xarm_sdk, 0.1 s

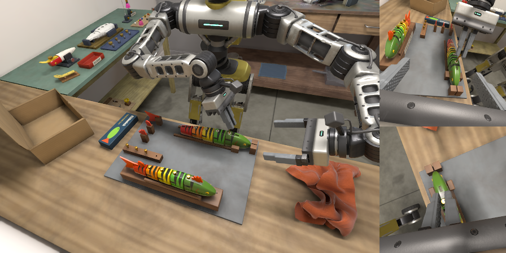R 433 150 112, 12 46 -88, 98 -19 3, 9. L 508 276 165, -12 -92 -38, -99 13 0, 110. Base. Camera 899 217 595, -63 -29 -72, -34 94 -7
right.set_servo_cartesian([432.7, 150.3, 112.4, 178.0, -28.4, 79.7])
right.set_gripper_position(66)
left.set_servo_cartesian([507.8, 276.2, 164.8, -180.0, -67.7, -97.3])
left.set_gripper_position(850)
base.move(0.0, 0.0, 0.0)

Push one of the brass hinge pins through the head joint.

right.set_servo_cartesian([432.8, 150.3, 107.6, 178.0, -28.4, 79.7])
right.set_gripper_position(1)
left.set_servo_cartesian([507.8, 276.3, 164.8, -179.9, -67.7, -97.4])
